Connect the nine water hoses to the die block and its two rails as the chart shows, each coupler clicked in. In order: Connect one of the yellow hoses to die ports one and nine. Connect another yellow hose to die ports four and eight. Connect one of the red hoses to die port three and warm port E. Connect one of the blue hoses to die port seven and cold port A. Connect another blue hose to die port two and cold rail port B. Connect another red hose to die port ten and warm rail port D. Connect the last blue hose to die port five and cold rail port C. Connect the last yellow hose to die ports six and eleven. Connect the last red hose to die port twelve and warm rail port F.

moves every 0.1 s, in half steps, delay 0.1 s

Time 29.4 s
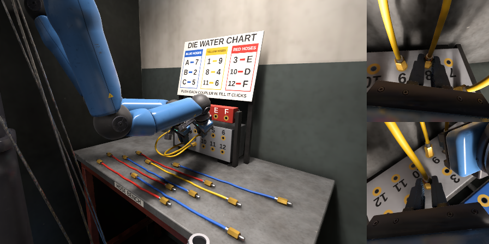C513 R524564469512568572436450558018e456528377 L504580487521582554429474566018e414521452

R512500511 L504498504
R503500500 L500498500
R497500497 L496498498
R496500496 L495498497
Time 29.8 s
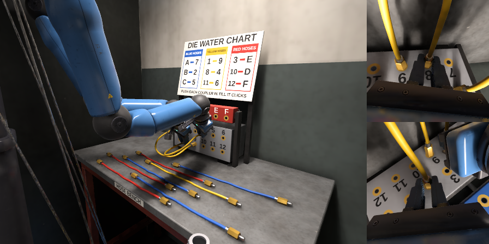C513 R524564469513568573436450558018e455529376 L504580487521582554429474566018e413522451

L495498497
hold
hold
R496498496500502500512 L495498497500500500512
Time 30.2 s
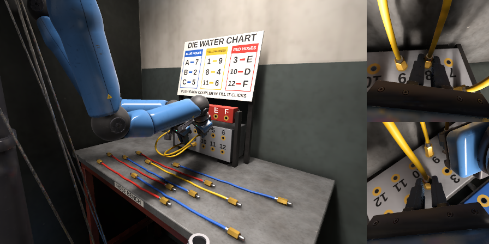C513 R524564469514567573436450558018e454529375 L504580487521581554429474566018e412522451

hold
hold
hold
L496498496
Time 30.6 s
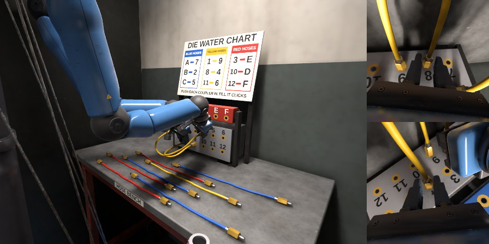C513 R524564469515567573436450558030e454529375 L504580486521581554430475566030e412522451

R499500499
R499494493 L497492494
R497480479 L494476484
R498470464497502500500 L487458477500496500500
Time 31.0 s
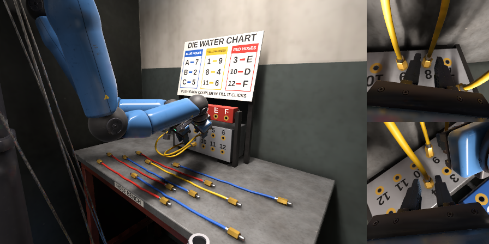C513 R523562467515567573436450559030e453529374 L503578485521581554429474566030e411522451

R505470458494510500500 L483446478500490497500
R515478457492520500500 L481442485500482494500
R522490462489526499500 L479444495499474493500
R527500468486530499500 L476450506499470493500
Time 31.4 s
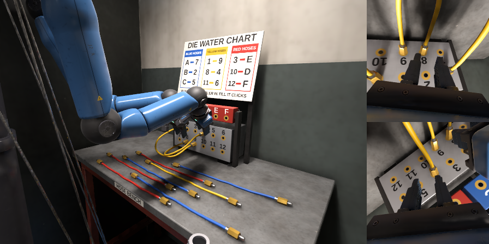C513 R525557458522570568443453567030e450530371 L500567481518581556422477559030e409524449

R529508472486532499500 L474458513499468493500
R527512473486534499500 L469466519500468492500
R526512472486534499500 L466474522500468492500
R524512470486532499500 L462480523499468493500
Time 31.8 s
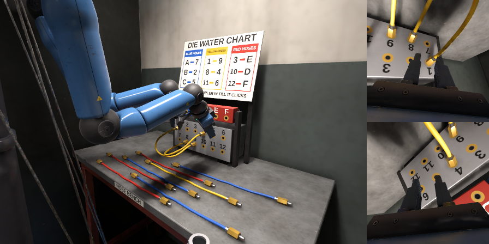C513 R532559452538577552462462584030e449530371 L493558484510580559409483539030e409524449

R522512470483532499500 L460486527499466493500
R519512470485534498500 L462492529500466494500
R517512471486534499500 L460498530500468494500
R517514471486532499500 L460504530499468493500
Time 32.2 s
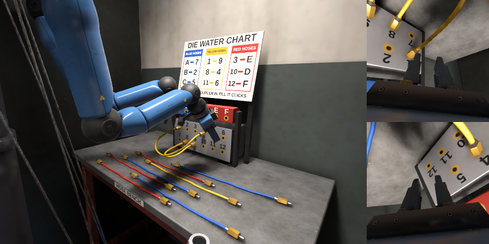C513 R536562445549581532484472595030e450530373 L485555490499580560402488514030e407524451

R516512470485532498500 L457508530497468494500
R513510470485532498500 L459512529497468494500
R510510467486532499500 L459516529497466494500
R509510468486534499500 L457520527499466493500
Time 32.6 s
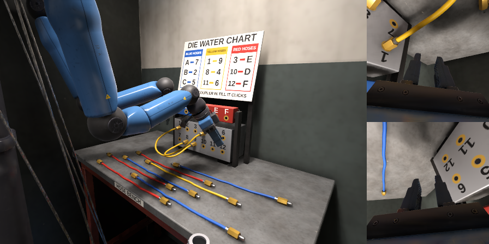C513 R540564438555583510508483598030e452529376 L475558497489582557401493490030e405525453

R507508469485534498500 L457522527499468493500
R505506469485532498500 L460522527497468494500
R502506469486532496500 L462524526499468496500
R502506472487530498500 L465522523499470496500
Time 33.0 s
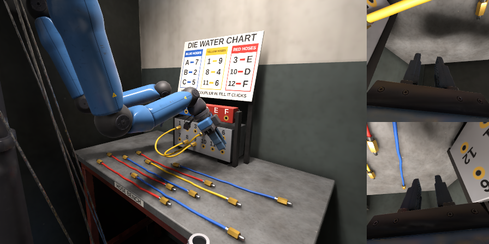C513 R541566431556582486533493594030e455528380 L466563503479583551406498465030e402526455

R500504476489526499500 L469520519499474496500
R500502482490520498500 L475516514499480496500
R498500486493514498500 L484510509499488499500
R498500491497508500500 L490504506499492499500
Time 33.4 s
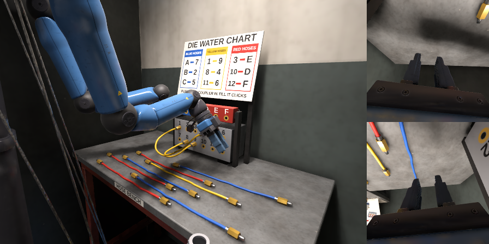C513 R541567426554579470549500587030e457527383 L460567507473584546414500449030e400526457

L496502501
hold
hold
hold
B496499500
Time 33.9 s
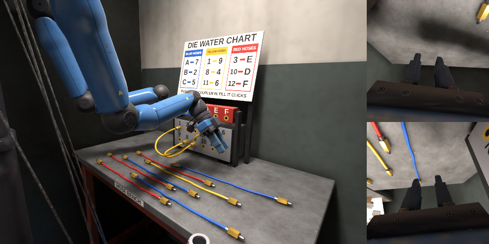C513 R541567425553579468551500586030e458527384 L459567507472585545416500446030e400526457

B483497500
B468495500
B457493500
B454492500
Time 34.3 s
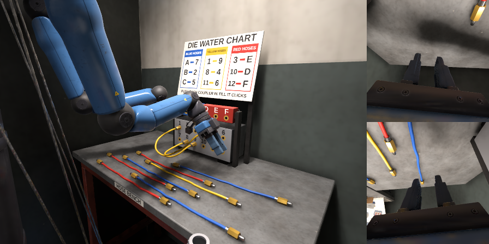C513 R538568422552579468551501586030e453527379 L456569503471585544416499447030e395526452

B459493500
B472496500
R509506510 B489498500
hold
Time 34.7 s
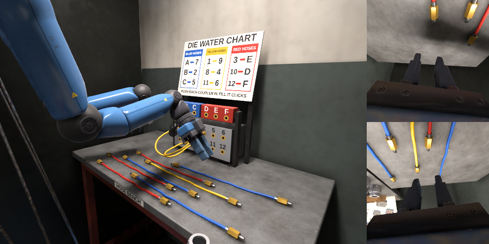C513 R522566405553579469551499586030e441527366 L441566487473585546415502447030e383526439

hold
hold
hold
hold
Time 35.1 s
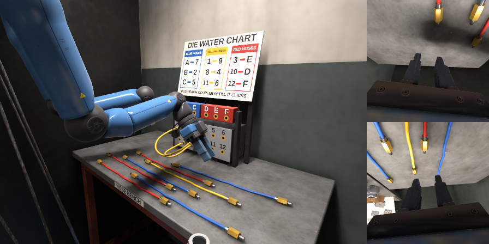C513 R526568409552579468551501586030e441527366 L444569490472585545415500447030e383526439

hold
hold
hold
hold
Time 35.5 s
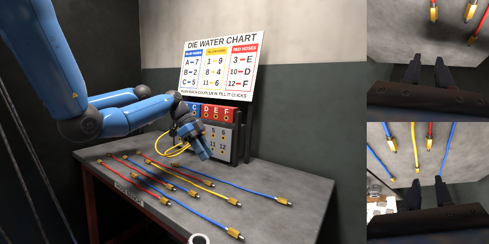C513 R524567406553579468551500586030e441527365 L442567488472585545415501447030e383526439

R503514503500504500500 L506514495500494500500 B500500500
R500528503500510500500 L508528485500486500500
R500542506499516499500 L511540479500480500500
R502550511500518497500 L517550477499476499500
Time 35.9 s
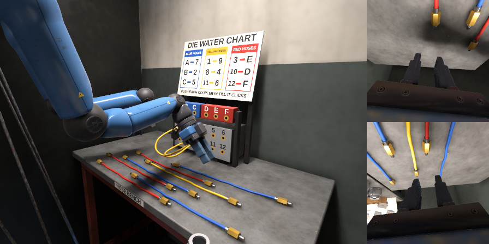C513 R525571408551579466554501584030e442526367 L444571488469585543418500442030e385526439

R505552512500516500500 L520552480499478499500
R505546512500514500500 L518546484499480501500
R502532509500512500500 L513532488499484501500
R500520506501508499500 L508520488499490499500
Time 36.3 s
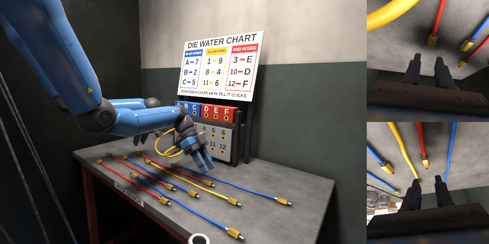C513 R525581410548578459565501576030e446523373 L447582483462585537429500429030e392523440

L500508492
R497500500500500500500
hold
R500500500 L501500501
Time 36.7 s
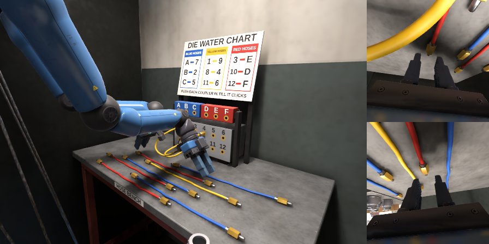C513 R525584411546578458567500574030e448522375 L448584481461585535433500426030e395522441

R500502500 L501504501
R499516499 L501516499500502500500
R496528498500502500500 L500528497500504500500
R497530500 L500530497
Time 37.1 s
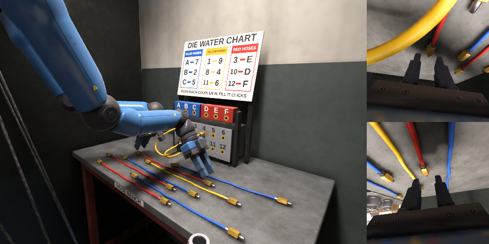C513 R525586411546578458567500574030e448522375 L448586481461585535432500427030e395522441

R500526500 L500528497
R500522500 L499522499
R500516500 L500514500
L500506500
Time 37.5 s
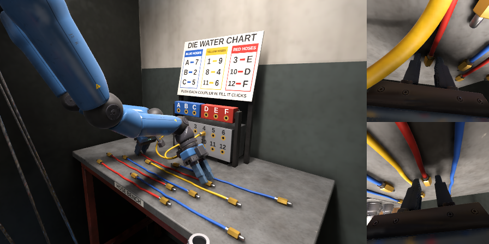C513 R525592410546578457568500573030e450521377 L448592481461585536431499427030e396521441

hold
R499500499500500500470 L500500500500500500470
L500500500
hold
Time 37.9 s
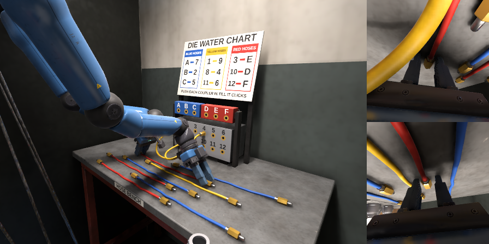C513 R525593410546578457568500574030e450521377 L448593481462585536431500427030e396521441

hold
hold
hold
hold
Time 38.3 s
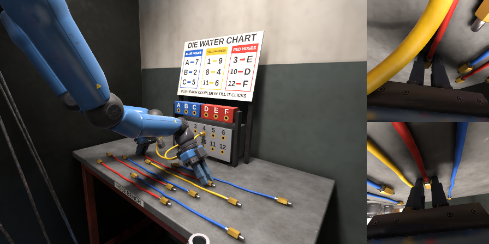C513 R525593410546578457568500574018e450521377 L448593481462585536431500427018e397521441

hold
R500478500 L500478500
R499456499500498500500 L500456500500502500500
R494438500501488501500 L503442495500510500500
R490428498500480503500 L512434489500518497500
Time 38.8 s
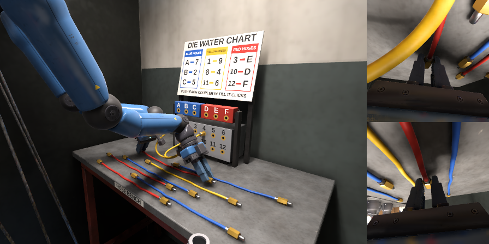C513 R525588411546578458567500574018e448522376 L449589481462585536431500428018e395522441

R494430503500472503500 L520432490502526496500
R501438513500466503500 L527436494502532496500
R507448520499464501500 L534442499502534496500
R510454526500464500500 L538450501502534496500
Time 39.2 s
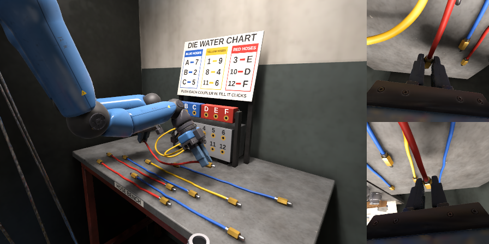C513 R524573412552580469551501586018e442526369 L453574479472586543418502442018e391524438

R510460529500466500500 L541458498502534496500
R510462532500466500500 L543462497502534493500
R508466533501464501500 L546466497502534493500
R508468533501464501500 L547472496502536493500
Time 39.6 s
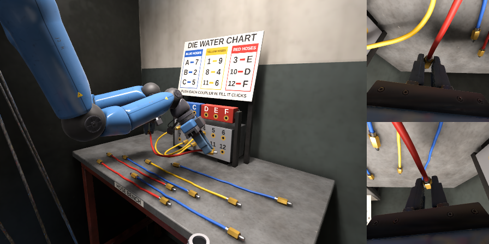C513 R526564418558580483525502597018e441526367 L462564479488586549406506466018e391524437

R508470533501464499500 L550476493500536492500
R507470534501464499500 L549480491500534492500
R504472534500466500500 L551484492500534492500
R504472537501466499500 L553488490500536492500
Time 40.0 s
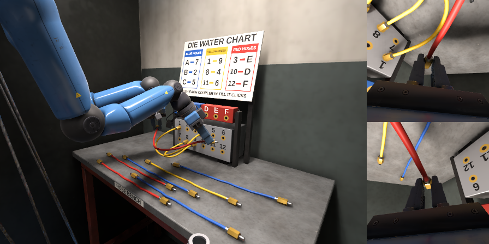C513 R528557425560580501498501600018e441527366 L473559478506586551401512492018e391524436

R502474538503464500500 L552494489500536492500
R502474538503464500500 L553500487500534492500
R501474537501466499500 L552504486499534493500
R501474537501466499500 L552506486499536493500
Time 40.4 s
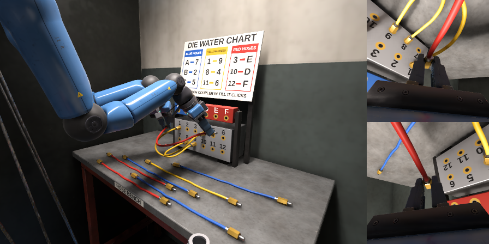C513 R528552434558580518471500596018e442526366 L484558475524585547403517519018e393523436

R499474538501464499500 L552510489499536493500
R496476538501464499500 L550514487499534493500
R498476540501466499500 L550516487499534493500
R499476538501468499500 L549518489499534493500
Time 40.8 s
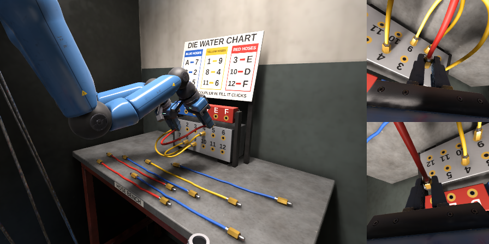C513 R528546442552579534446499584018e445525368 L496560472540584537413522544018e395522437

R502480536501470499500 L544516493499530493500
R505484533501476499500 L538512498497524494500
R508492527501486499500 L531508507497514497500
R512494522501494499500 L522502513499506499500
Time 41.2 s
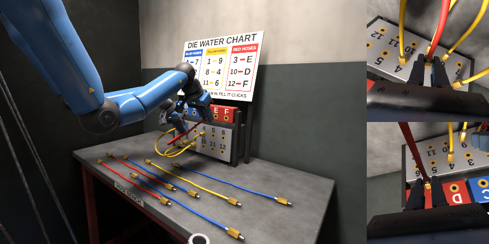C513 R529542451543578546428499569018e450523372 L507564471552582525427527563018e399520440

R508498512 L511500509
hold
R499498499500500500500
R499498499
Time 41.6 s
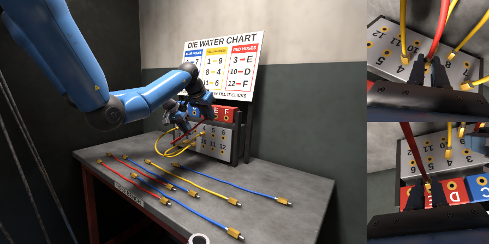C513 R531542454543578546427500568018e451522373 L510564473552582524428527564018e401519441

hold
hold
R505500509499500501500 L504500504500502500500
R510500515499498501500 L509500510
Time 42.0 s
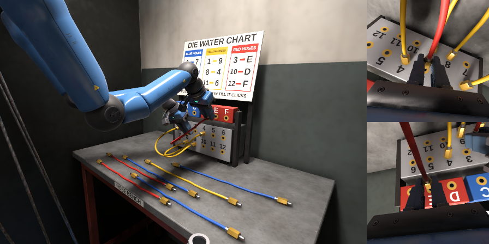C513 R530541453543578546427500568018e451522373 L509564473552582524428527564018e401519441

R513498518 L512500513
R513498515 L513498515
R511498512 L512498513
R509500510 L508498509
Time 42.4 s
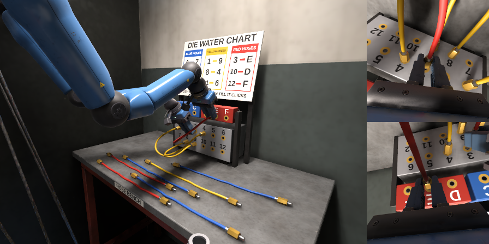C513 R533541457542578546426500567018e454520376 L512564475552582524428527564018e403517442

L507500507
R508500509
hold
hold
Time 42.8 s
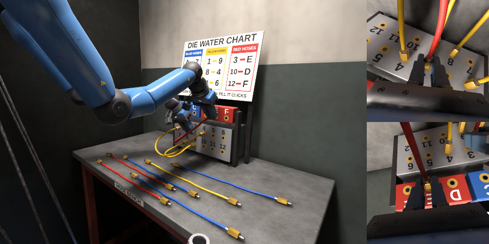C513 R534541458542578546426500567018e456519377 L512564476552582524429527565018e404516443

hold
L511500512
L517500519
L520500522
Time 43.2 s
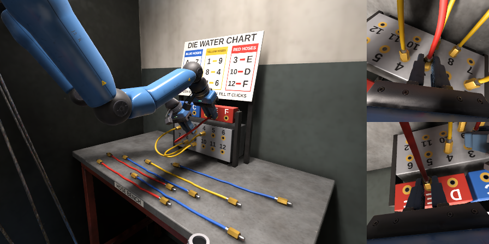C513 R534541458542578546426500568018e456519377 L513564476552582524429527565018e405516443

L521500524
R507500507 L520498522
R508500509 L514498519
R512500513 L510500515
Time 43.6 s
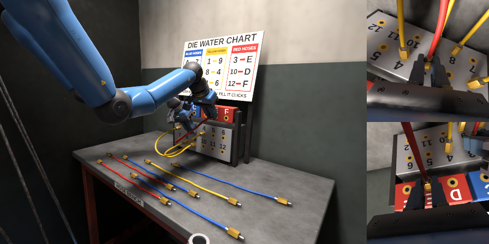C513 R534541458542578546426500567018e456518378 L514564478551583522428527565018e407514444

R517500519 L507500510
R521500524 L505500506
R523500525 L504500504
R519500521
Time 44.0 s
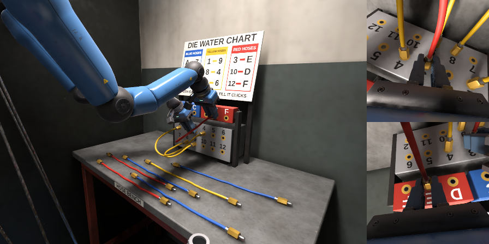C513 R535541459541579545426499567018e457517379 L514564478552582523429527565018e407515444

hold
hold
R511500512 L503500503
R503500503 L501500501
